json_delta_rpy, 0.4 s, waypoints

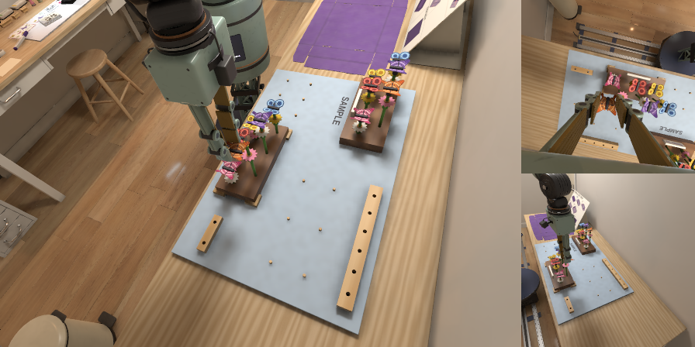R 806 145 1065, 2 0 -100, -97 24 -2, 38. Base. Camera 1179 317 1531, -53 -17 -83, -7 99 -15

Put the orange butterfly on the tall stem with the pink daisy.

{"arm": {"position": {"x": -47.0, "y": 12.6, "z": -12.0}, "rotation": {"roll": -0.1, "pitch": 1.3, "yaw": -5.0}, "grip": 0.21}, "base": {"forward": -0.3, "left": 0.1, "turn_left": 0.0}}
